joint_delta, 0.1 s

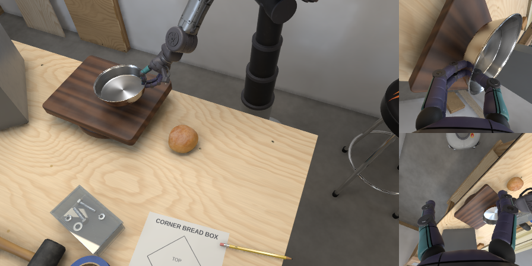R joints 147 -4 47 73 -22 -81 -44, 327 3 353, 0 0 -100, 0 100 0, 83, tips 0 -50 96, 8 49 97, -8 49 97. L joints 121 -5 -8 86 112 -17 64, 498 174 153, 64 -14 -75, 74 -15 66, 0, tips 0 6 96, 8 -3 96, -8 -3 96. Torso joints 464. Camera 556 817 789, -18 -55 -82, -93 36 -4

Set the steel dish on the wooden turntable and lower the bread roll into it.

L473520604425420618560500t500475480i500519488m500519488
